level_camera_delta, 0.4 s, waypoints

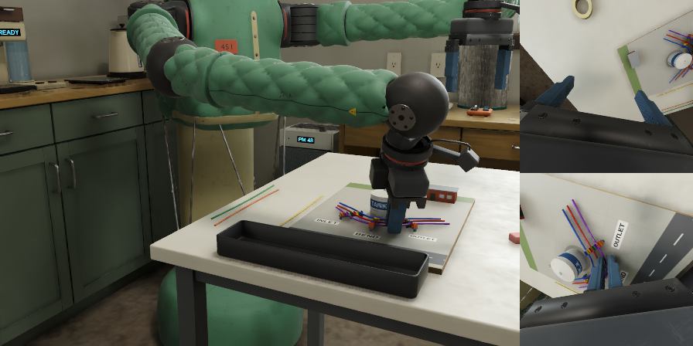R 208 282 758, 1 93 36, -2 36 -93, 7. L 414 88 988, 0 100 0, -93 0 -37, 110. Camera 1048, 0 25 97, 100 1 0

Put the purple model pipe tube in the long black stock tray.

R501500500500500500497 L500500500500500500500
